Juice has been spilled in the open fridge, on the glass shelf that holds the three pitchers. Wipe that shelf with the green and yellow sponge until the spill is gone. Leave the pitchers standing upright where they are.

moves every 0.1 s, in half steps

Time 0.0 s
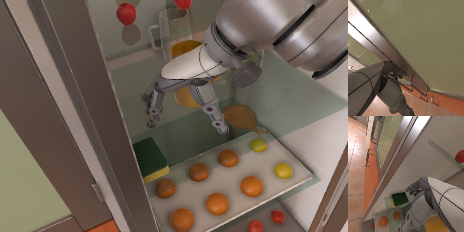C543 R497582340500600500406500535104t509490633i525612635m507613635r489613631e599492349 L388558269500600500594500465104t509510633i525388635m507387635r489387631e408499172

R500498498 L501498496
R500508490501506502500
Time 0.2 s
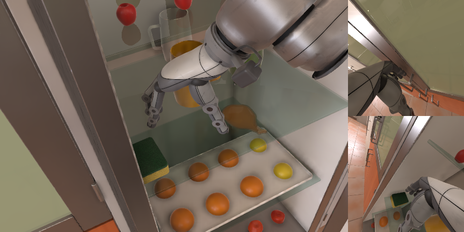C543 R497583340500600500406500535104t509490633i525612635m507613635r489613631e599492349 L388558269500600500594500465104t509510633i525388635m507387635r489387631e408499172

R497526477501518506500e460500521
R494530472500522508500e440488529 L502498499
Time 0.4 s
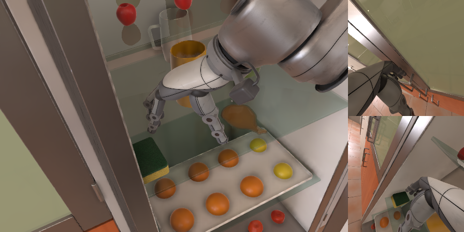C543 R497586337497600500409497542104t509490633i525612635m507613635r489613631e596493351 L388558269500600500594500465104t509510633i525388635m507387635r489387631e408499172

R494524482498518508500e432474525
R496518491499514506500e446478520
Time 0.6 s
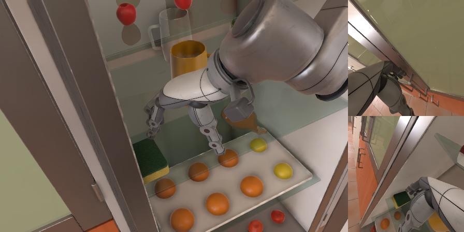C543 R496589336495600500412495548104t509490633i525612635m507613635r489613631e589491354 L388558269500600500594500465104t509510633i525388635m507387635r489387631e408499172

R499516496499514504500e463498516
R497514495499514506500e478518513
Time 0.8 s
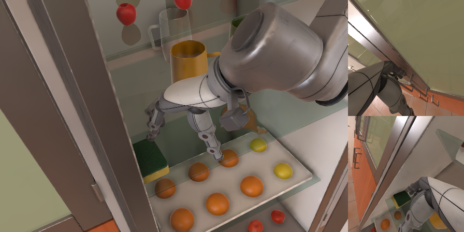C543 R495590335493600501415494552104t509490633i525612635m507613635r489613631e585490355 L388558269500600500594500465104t509510633i525388635m507387635r489387631e408499172

R490518498496518507500e504560509
R481526504494526509500e526608504
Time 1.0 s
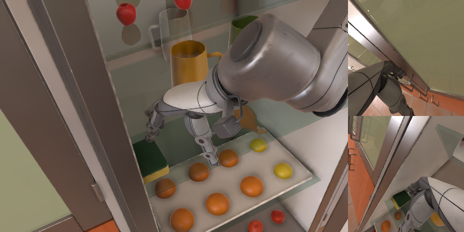C543 R493593336490599500419492559104t509490633i525612635m507613635r489613631e585495356 L388558269500600500594500465104t509510633i525388635m507387635r489387631e408499172

R474532512489530512500
R470530522488530514500
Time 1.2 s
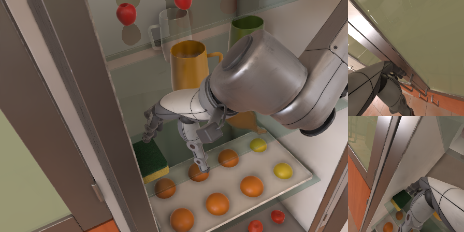C543 R491595337486599497425491566104t509490633i525612635m507613635r489613631e588508356 L388558269500600500594500465104t509510633i525388635m507387635r489387631e408499172

R470526530488528514500e519592488
R469524534490528516500e516586485
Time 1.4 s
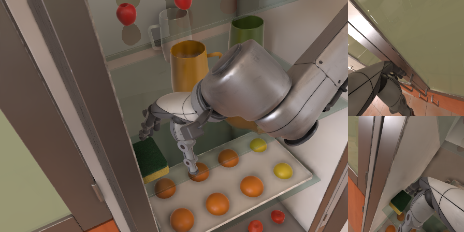C543 R487599340481598495433491573104t509490633i525612635m507613635r489613631e590517355 L388558269500600500594500465104t509510633i525388635m507387635r489387631e408499172

R471524536489528518500e508580483
R471524536491528520500e504576482
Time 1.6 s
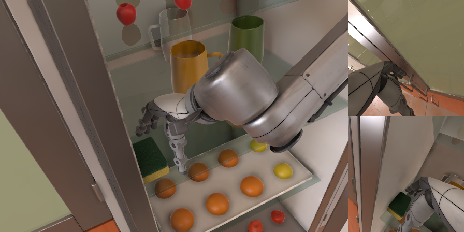C543 R483602345472596492444490582104t509490633i525612635m507613635r489613631e591525354 L388558269500600500594500465104t509510633i525388635m507387635r489387631e408499172

R476522529493526519500e505576479
R480520522498524518500e504574476
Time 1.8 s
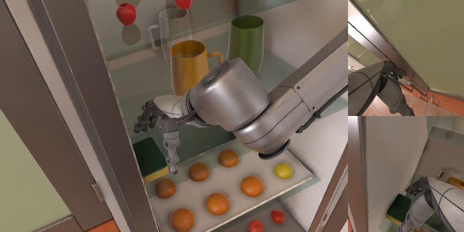C543 R480604348465594493452489587104t509490633i525612635m507613635r489613631e592533351 L388558269500600500594500465104t509510633i525388635m507387635r489387631e408499172

R489514512499516512500e502554482 L501498496
hold
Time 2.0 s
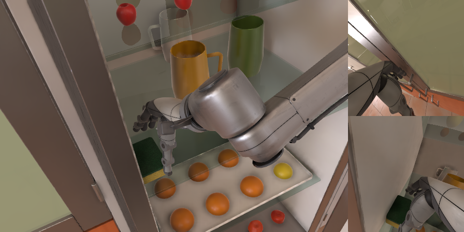C543 R478606349461592494457487589104t509490633i525612635m507613635r489613631e592539349 L388558269500600500594500465104t509510633i525388635m507387635r489387631e408499172

hold
hold
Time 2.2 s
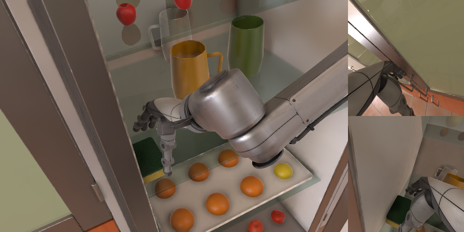C543 R479606349461592495457487589104t509490633i525612635m507613635r489613631e592540349 L388558269500600500594500465104t509510633i525388635m507387635r489387631e408499172

hold
hold
